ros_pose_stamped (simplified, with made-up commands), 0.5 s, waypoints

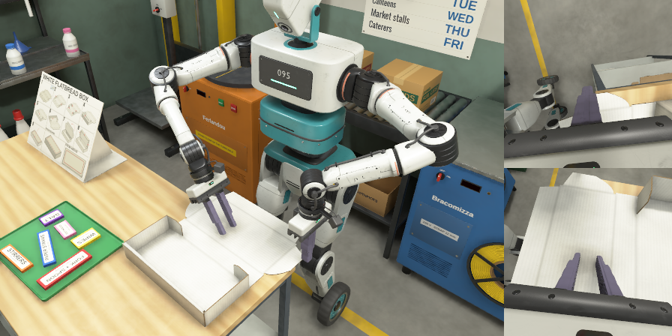R 453 31 839, 1 51 -86, 100 -2 0, 35. L 406 300 861, 0 0 -100, 100 -3 0, 0. Base. Camera 1119 747 1784, -60 -54 -59, -66 75 -2
right_pose: {position: {x: 0.4529, y: 0.0309, z: 0.8390}, orientation: {x: -0.690, y: -0.674, z: -0.188, w: 0.186}}
right_gripper: {position: 0.0346}
left_pose: {position: {x: 0.4062, y: 0.2995, z: 0.8614}, orientation: {x: 0.716, y: 0.698, z: -0.002, w: 0.001}}
left_gripper: {position: 0.0000}
base: {forward: 0.0000, left: 0.0000, turn_left: 0.000}

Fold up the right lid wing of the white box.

right_pose: {position: {x: 0.4500, y: 0.0279, z: 0.8251}, orientation: {x: -0.691, y: -0.675, z: -0.179, w: 0.186}}
right_gripper: {position: 0.0350}
left_pose: {position: {x: 0.4061, y: 0.2945, z: 0.8216}, orientation: {x: 0.716, y: 0.698, z: 0.001, w: -0.003}}
base: {forward: 0.0000, left: 0.0001, turn_left: 0.000}
